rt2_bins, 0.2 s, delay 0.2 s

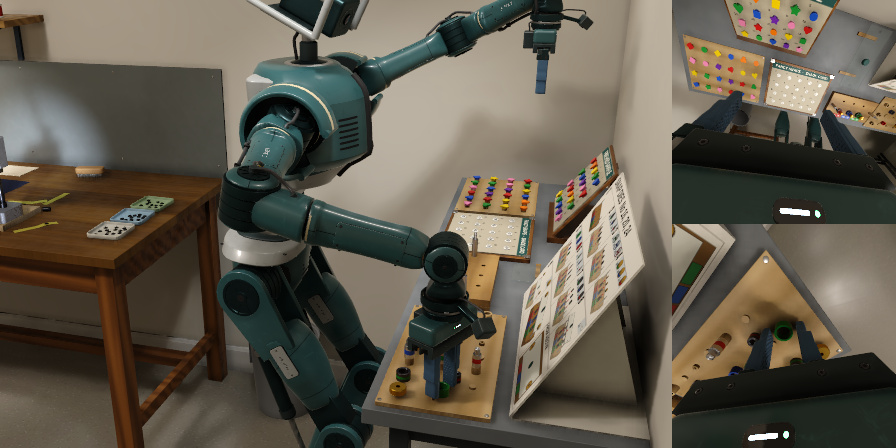R 393 -533 19, 1 0 -100, -49 -87 -1, 34. L 501 226 343, 0 0 -100, 0 -100 0, 110. Base. Camera 500 -1527 655, -25 90 -36, 97 26 -1

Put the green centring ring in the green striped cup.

0 128 128 128 126 128 128 194 128 128 128 128 128 128 0 128 128 128
